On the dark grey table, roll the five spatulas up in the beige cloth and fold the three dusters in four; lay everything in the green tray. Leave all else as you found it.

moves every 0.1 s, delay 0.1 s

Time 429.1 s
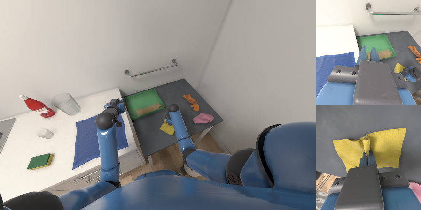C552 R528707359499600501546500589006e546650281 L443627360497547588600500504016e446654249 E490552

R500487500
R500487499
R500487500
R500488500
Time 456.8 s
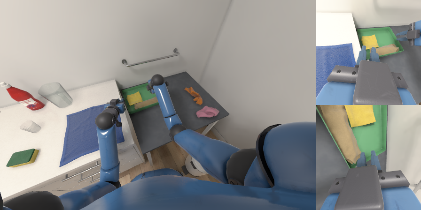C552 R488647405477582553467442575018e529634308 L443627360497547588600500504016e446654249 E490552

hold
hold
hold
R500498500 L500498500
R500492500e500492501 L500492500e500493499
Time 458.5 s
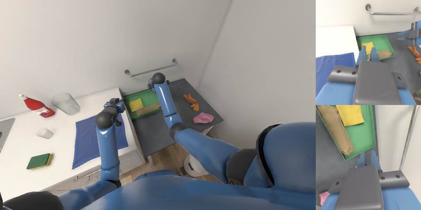C552 R489645405477582553467443575018e530634309 L443626360497547588600500504016e446655251 E490552

hold
R500500499
hold
hold
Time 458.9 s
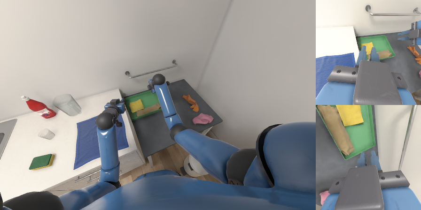C552 R489646405477582553467443575018e530634308 L443627360497547588600500504016e446654249 E490552

R510502498498504501522
R523504495497508501500
R536507492496512502500
R545510489494515503500
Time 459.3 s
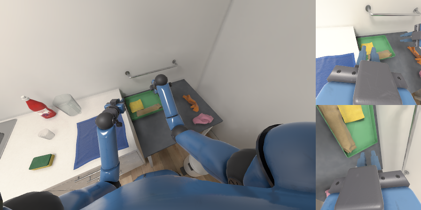C552 R496648404480583552474445579022e532635307 L443627360497547588600500504016e446654249 E490552

R548511488493516503500
R548511489493516503500
R548511489494516502500
R548511488494516502500
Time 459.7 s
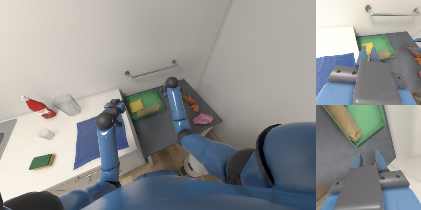C552 R517653399488587547497452588040e539639303 L443627360497547588600500504016e445654249 E490552

R548512488493516503500
R548511488494516503500
R548511488494517502500
R547511488493517502500
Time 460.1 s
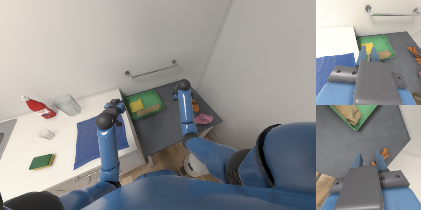C552 R538658393495591541521461590040e547642300 L443627360497547588600500504016e446654249 E490552

R543511488493516502500
R538510489494516502500
R534509489494516503500
R532509489494516503500
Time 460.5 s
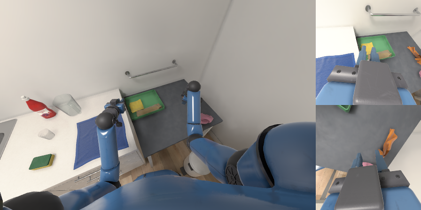C552 R557663388501595532545471585040e553643298 L443627360497547588600500504016e446654249 E490552

R531509490493516502500
R531509490493516502500
R531509489494517502500
R530510489494517503500
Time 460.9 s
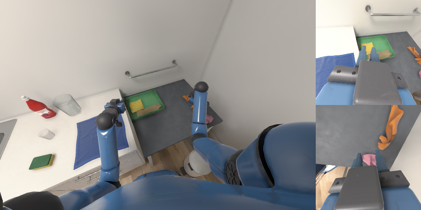C552 R571667383503597522565481573040e558643298 L443627360497547588600500504016e446654249 E490552

R530509489494516503500
R530508489493516502500
R530508490494516502500
R530509490494516503500
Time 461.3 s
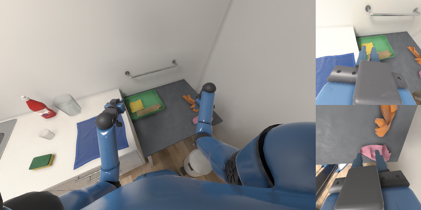C552 R584671379504599512583491556040e563642299 L443627360497547588600500504016e446654249 E490552

R530509489493516503500
R529508489494515502500
R524507492495513502500
R517505494497509501500
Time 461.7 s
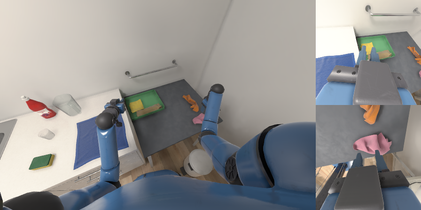C552 R597675374501600502594499535040e569640301 L443627360497547588600500504016e446654249 E490552

R508502497498505500500
R502500499
R500499500500500500500
hold
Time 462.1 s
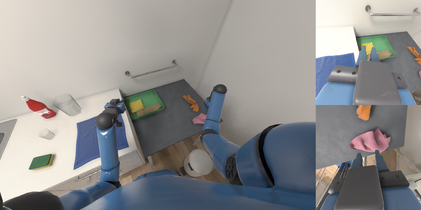C552 R600676373500600499596500529040e571639302 L443627360497547588600500504016e446654249 E490552

R499501499500500500494
R495504498500502500500
R490509497500504500500
R485515495501506500500
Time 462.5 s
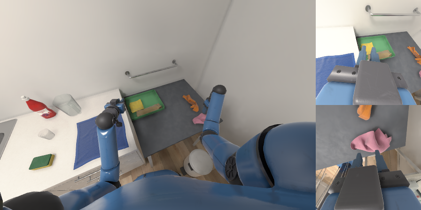C552 R599678372500600499596500527036e571639301 L443627360497547588600500504016e445654249 E490552

R481519494501508500500
R479521493500509500500
R479521493500509500500
R478522493501509500500
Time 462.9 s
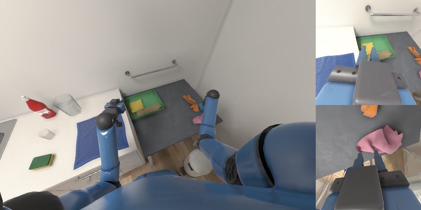C552 R591686370500600500599500515034e566643296 L443627360497547588600500504016e446654249 E490552

R479522494501509500500
R481523494500508500500
R485524494500506500500
R490526496
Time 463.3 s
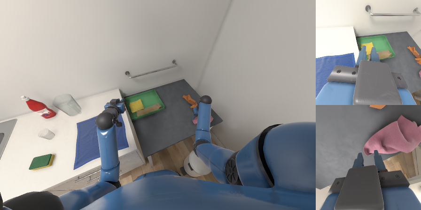C552 R582696367500600500600500502034e562647291 L443627360497547588600500504016e446654249 E490552

R494528498
R497523499
R499516500
R500509500
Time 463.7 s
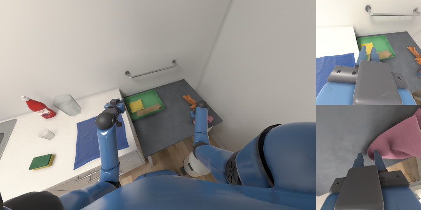C552 R579707366500600500600500501034e560648288 L443627360497547588600500504016e446654249 E490552

hold
hold
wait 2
R500501500
R500502500
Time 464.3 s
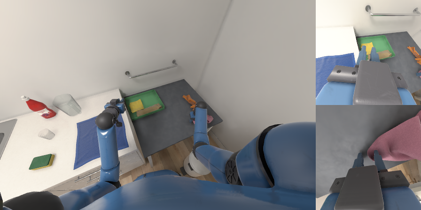C552 R579709366500600501600500501034e560648288 L443627360497547588600500504016e446654249 E490552

R500502500
hold
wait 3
R500501500500500501497
hold
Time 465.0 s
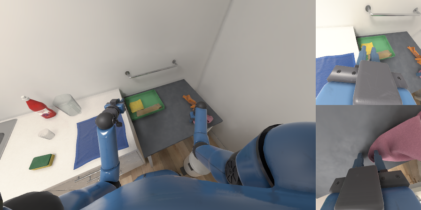C552 R579709366500600500600500501034e560648289 L443627360497547588600500504016e446654249 E490552

hold
R500501500500500500497
hold
R500501500500500500497
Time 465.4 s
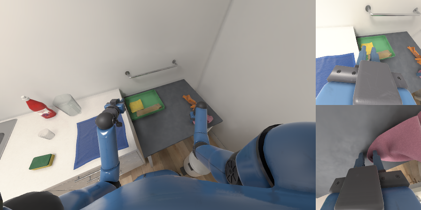C552 R579709366500600500600500501028e560648289 L443627360497547588600500504016e446654249 E490552

hold
R500501500500500500497
hold
R499501500500500501497
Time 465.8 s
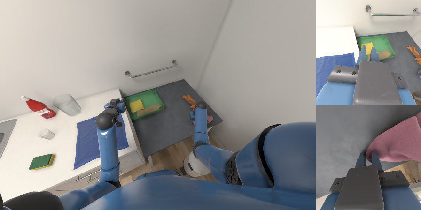C552 R580709366501600500600499501022e560648289 L443627360497547588600500504016e446654249 E490552

hold
R500501499500500500497
hold
R500502500500500500497
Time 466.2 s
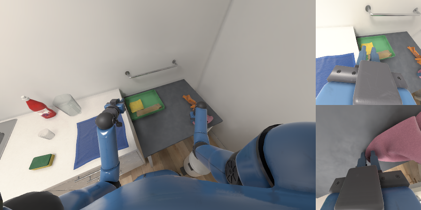C552 R579709366500600500600500501016e560648289 L443627360497547588600500504016e446654249 E490552

hold
R500502500500500501497
hold
R500502500500500500497
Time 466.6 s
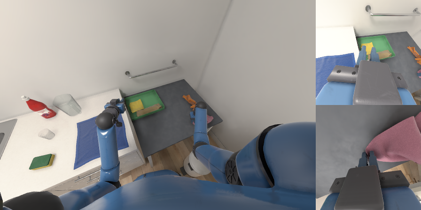C552 R580709366500600500600500501011e560648289 L443627360497547588600500504016e446654250 E490552

hold
R499502500500500501497
hold
hold
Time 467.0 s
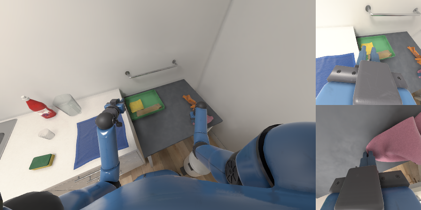C552 R580709366500600500600500501004e560648289 L443627360497547588600500504016e446654249 E490552

hold
hold
R500502500500500500509
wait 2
R500503499
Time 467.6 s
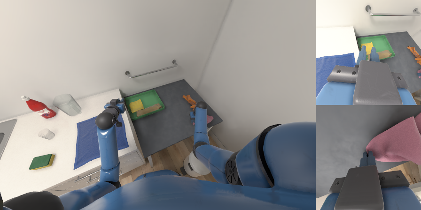C552 R580709367500600500600500501004e560647289 L443627360497547588600500504016e446654250 E490552

hold
hold
R500502500
hold
R500503500500500500509
hold
R500502499
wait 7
R500502500500500500505
hold
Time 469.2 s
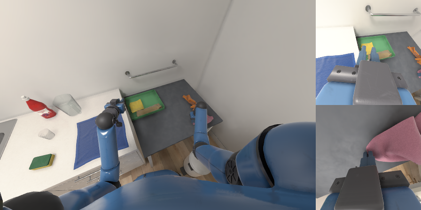C552 R580709366500600500600500501004e560648289 L443627360497547588600500504016e446654249 E490552

hold
hold
R500502500500500500505
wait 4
R499494500501499500500 L500500500500500500520
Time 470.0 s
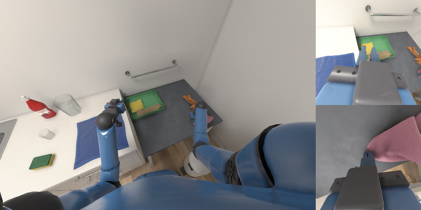C552 R580709366500600500600500501002e560648289 L443627360497547588600500504016e446654250 E490552

R497485500503497500500
R495474501505495499500
R494466502506493498500
R493465502506491498500 L502499499501501500500
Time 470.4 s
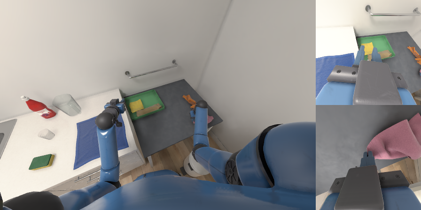C552 R578701367501600506600498506002e559649286 L443627360497547588600500504032e445654249 E490552

R493469502505489497500 L504500499
R493473503505486496500 L507500498501502500500
R492477504505484495500 L509500498502503500500
R492479504505484495500 L510501497502503499500
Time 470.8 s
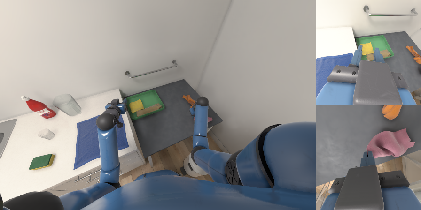C552 R575688368505599515597492525002e558650283 L445627360499545589600500501036e446654248 E490552

R492479504505484495500 L510500497502502499500
R492478504505484495500 L510500497502502500500
R492478504505484495500 L510500497502503500500
R492478504506483495500 L510500497502503499500
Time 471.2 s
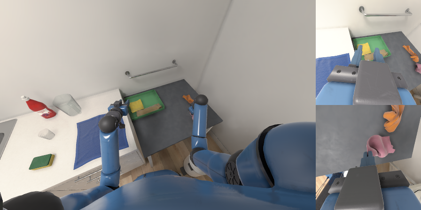C552 R571678370507597524587482546002e556650282 L450627358503543590600499498036e446654245 E490552

R491478504506483495500 L510500498502503499500
R491478504505484495500 L510501498501503500500
R492478504505484495500 L510501497501503500500
R491478504505484495500 L510500497502503499500
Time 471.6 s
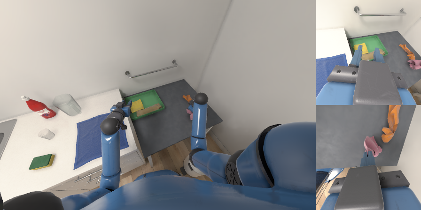C552 R567668372508594534571471565002e555651281 L454628357507540591600499493036e446654242 E490552

R491479504505484495500 L510500497502503499500
R490480504505484493500 L512503498502503500500
R490482504504485491500 L515507497503503500500
R489484505503485490500 L516509497503504499500
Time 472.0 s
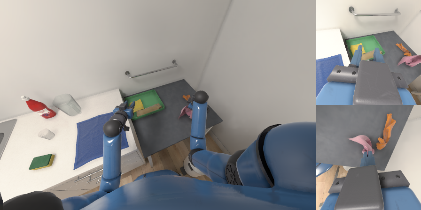C552 R563659373507590543549460577002e554650282 L459629356511537592599498488036e446654239 E490552

R489484505502485490500 L517509497503504499500
R488484504502486490500 L518510497503504499500
R488485504503486490500 L518510497502504499500
R488485504503485490500 L517510497502504499500
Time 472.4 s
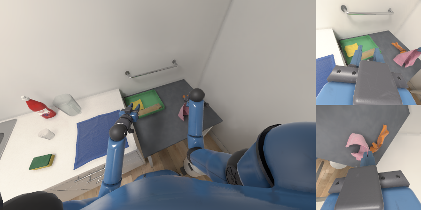C552 R558652375511587548524451584002e552650284 L467633355517533593598497482036e445655233 E490552

R489485504502485490500 L517509497503504500500
R489484505502486490500 L518510497503505500500
R488484505503486490500 L518510497503505499500
R488485504503485490500 L518510497503504499500
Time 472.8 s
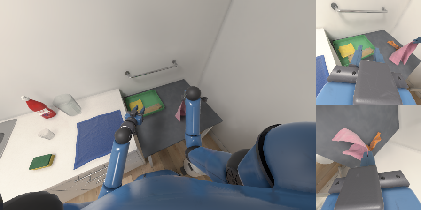C552 R553645377513583554497446584002e550649286 L475637354524529593597498476036e444654229 E490552

R488485504503485490500 L517509497503504499500
R488484504503486490500 L517509497502504499500
R487484505502486490500 L518509497502504499500
R487484505502485489500 L518510497503504500500
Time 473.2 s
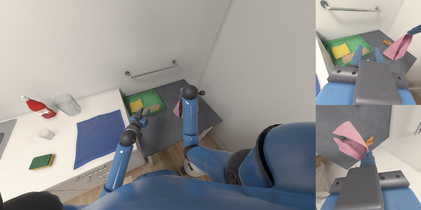C552 R547639379513579560470445578002e548648287 L483642353529525592595497470036e443654227 E490552

R487485504503485489500 L517510497503504500500
R488486504502486489500 L515510496502504499500
R488487505501487489500 L513510495502504499500
R487488505500488488500 L511510495503504499500
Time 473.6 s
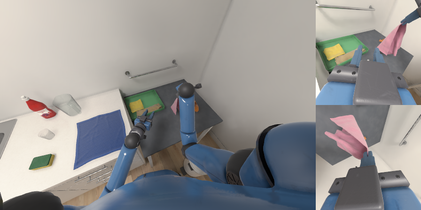C552 R542632381512575565445451567002e545647290 L490646351535521591593498465036e442654225 E490552

R486489505500488487500 L510509495503504499500
R487489505500487487500 L509509495502504500500
R487489505499487487500 L509510495502504500500
R487489505499488487500 L510509494502503499500
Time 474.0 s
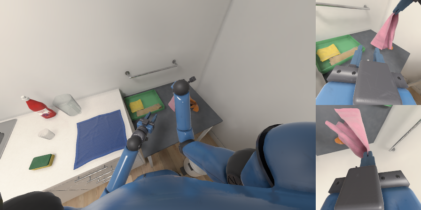C552 R536627384514573567425464555002e542645293 L494651349541518590591499459036e441654223 E490552

R487489505500488487500 L510509494502503499500
R487489504500488487500 L510509495503504499500
R487489504499488487500 L510510495503504500500
R487489505499488487500 L510510495502503500500
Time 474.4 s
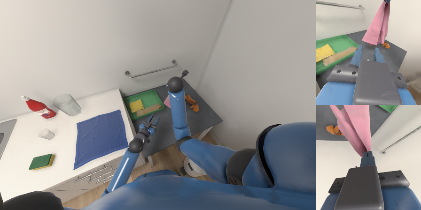C552 R530622386516571569410481540002e538643297 L498655347545513588589499454036e440653222 E490552

R487489505500488488500 L509509495502503499500
R490491504500490490500 L507507496502503499500
R493494503500493493500 L505505497501502500500
R496496501500496496500 L503502498
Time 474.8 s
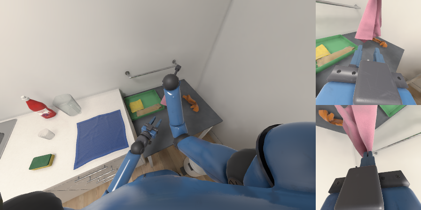C552 R525618388516568571403497525002e534641299 L502658345549510586587500451036e439653222 E490552

hold
hold
hold
hold
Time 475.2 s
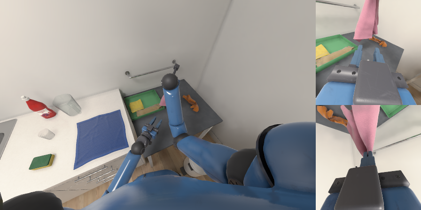C552 R524618388516568571403499523002e534640300 L502659345549511586587500450036e439653222 E490552

R500500500
hold
hold
hold
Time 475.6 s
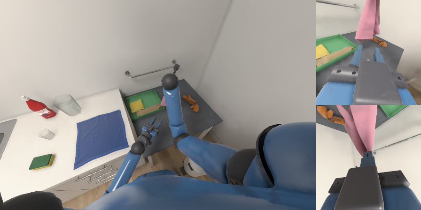C552 R524618388516568571403499523002e534640300 L502659345549511586587500450036e439653222 E490552

hold
hold
hold
hold
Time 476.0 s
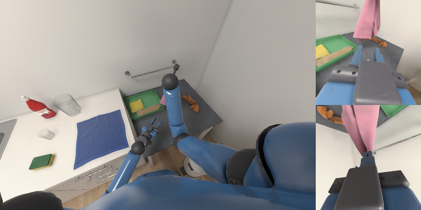C552 R524618388516568571403499523002e534640300 L502659345549511586587500450036e439653222 E490552

hold
hold
hold
hold
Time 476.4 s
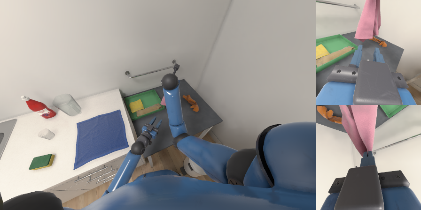C552 R524618388516568571403499523002e534640300 L502659345549511586587500450036e439653222 E490552

hold
hold
hold
hold
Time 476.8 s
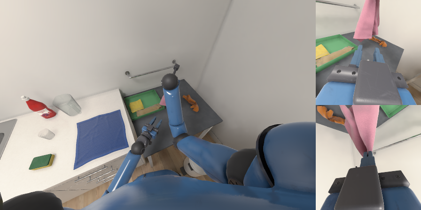C552 R524618388516568571403499523002e534640300 L502659345549511586587500450036e439653222 E490552

hold
hold
hold
hold
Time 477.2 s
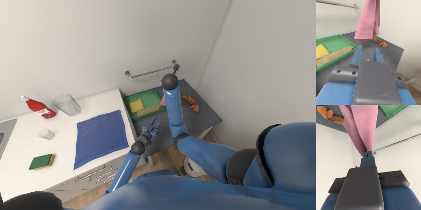C552 R524618388516568571403499523002e534640300 L502659345549511586587500450036e439653222 E490552

hold
hold
hold
hold
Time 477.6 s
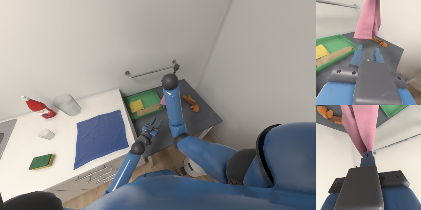C552 R524618388516568571403499523002e534640300 L502659345549511586587500450036e439653222 E490552

hold
hold
hold
hold
